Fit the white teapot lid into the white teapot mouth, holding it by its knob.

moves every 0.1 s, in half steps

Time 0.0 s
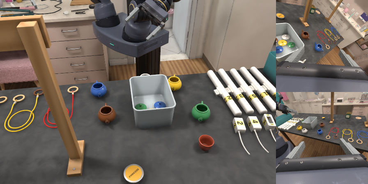C540 R385586528548537421414503449110e401522622 L493594463428549451431459559110e505515543

R502498502 L502500502500500500483
L502502489500500498500
L505506473501500494466
R500500500 L510512450500502488500
L512522427501504482460
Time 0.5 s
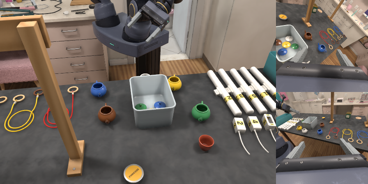C540 R385586528549537421414503449110e401522622 L494597455431554452429463560084e507515539

L515532410500504478468
L520538401500502476466
L520540403500502476500
L520544405502502475478
L520550405502502473500
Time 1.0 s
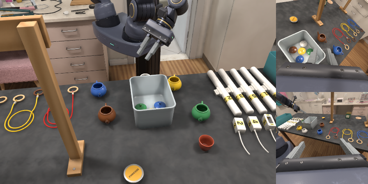C540 R385586528548537421414503449110e401522622 L498608428443569455425479562026e518518517

L519556408500502474500
L515562412500502476500
L513566419500502476500
L509564434500502478500
L504558453499502482500
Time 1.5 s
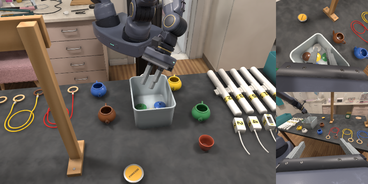C540 R385586527548537421414503449110e401522622 L501625407458580457424495564026e523528495

L501546471500500486500
L499534484498500490500
L499518494499500494500
hold
L500500502
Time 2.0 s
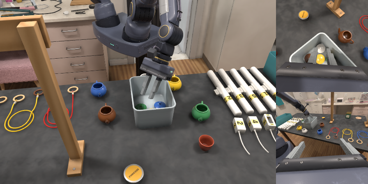C540 R385586528548537421414503449110e401522622 L501632403463582457424500565026e522532488

hold
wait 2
L501496504
hold
L503496504
hold
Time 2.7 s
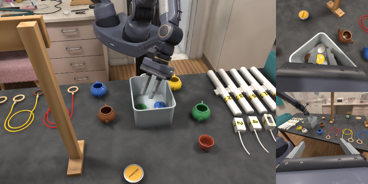C540 R385586528548537421414503449110e401522622 L501632403463582457424500565026e522532488

hold
L498500502
L495512497
L492526491500498500500
L489544484
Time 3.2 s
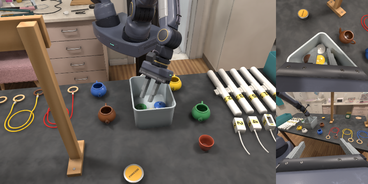C540 R385586528548537421414503449110e401522622 L500636402464582457423500564026e522534486

L486558480500496500500
L489562482e513542459
L489558486
L494548491
L495538495
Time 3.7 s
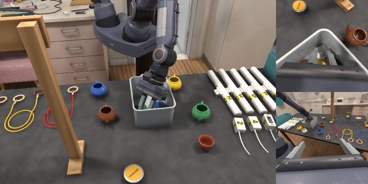C540 R385586528548537421414503449110e401522622 L497651397464582456422499563026e524544476

L498528498
L500518500
L500508502
hold
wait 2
L500496502500500500474
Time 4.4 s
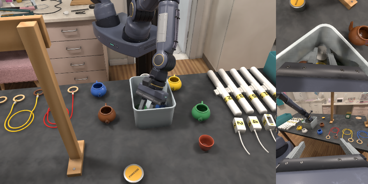C540 R385586528548537421414503449110e401522622 L497655397464582456422500563026e526547473

hold
hold
hold
hold
hold
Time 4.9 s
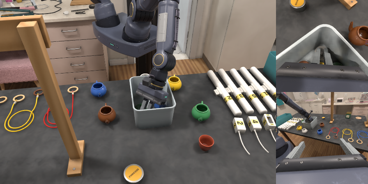C540 R385586528548537421414503449110e401522622 L497655397464582456422499563010e525547474

hold
hold
L500490502
L500476502
L499454508
L501434518
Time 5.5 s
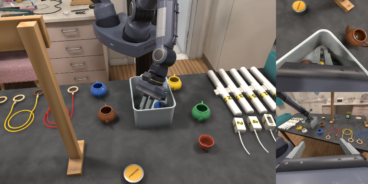C540 R385586527548537421414503449110e401522622 L497649398464582456422500563010e524544476

L504420534
L505414554500502500500
L504420572
L507430586500502500500
L508442594500502500500
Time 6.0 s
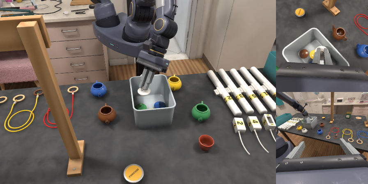C540 R385586528549537421414503449110e401522622 L498628415464582456423500563010e521528495

L507452602500504500500
L506466605
L506480608
L504498609502504500500
L504520609
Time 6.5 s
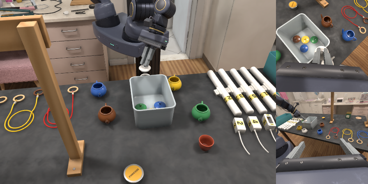C540 R385586528549537421414503449110e401522622 L500623443463582457424500565010e517518521

L505542590
L506560570500502500500
L504564546
L502558526500502500500
L503548516
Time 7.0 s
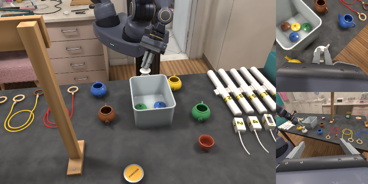C540 R385586528548537421414503449110e401522622 L500638457462582457425500566010e518519517

L501534508
L501520504
hold
L502500502
hold
hold
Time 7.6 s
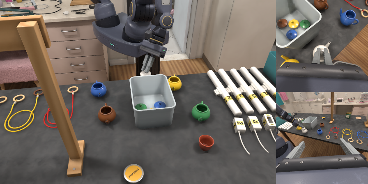C540 R385586528548537421414503449110e401522622 L501642458462582457425500566010e519520511

hold
hold
L498502500
L498506498
L500510500
L500510502
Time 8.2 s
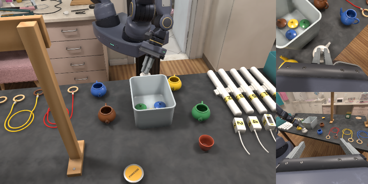C540 R385586528548537421414503449110e401522622 L500643458462582457425500567010e520521509

L500510502
L500508500
L500508502
L500508502
L500498502
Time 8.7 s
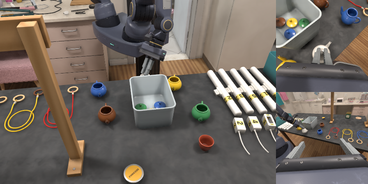C540 R385586528548537421414503449110e401522622 L500645457462582457425500566010e520522506

hold
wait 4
L502500502500500500520
hold
hold
hold
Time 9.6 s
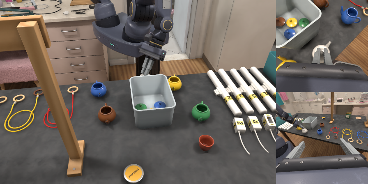C540 R385586528548537421414503449110e401522622 L500645458462582457425500567015e520522506

hold
hold
L500498502
L502488502
L503476504
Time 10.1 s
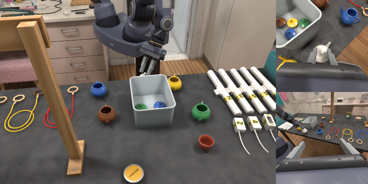C540 R385586528549537421414503449110e401522622 L500644458462582457425500567030e520522507

L507458507495498497500
L512440510489496494500
L517430515485496492500
L519430517485494492500
L519436515485494492500
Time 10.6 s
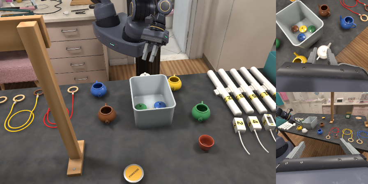C540 R385586528549537421414503449110e401522622 L504627461469579447423512563030e515516531

L516448513489496494500
L514462510491498495500
L509474507
L505484505498498500500
hold
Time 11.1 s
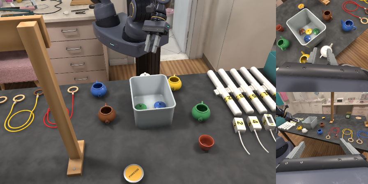C540 R385586528549537421414503449110e401522622 L506619463473576442422518560030e509516546

L502500500498500500500
hold
hold
hold
hold
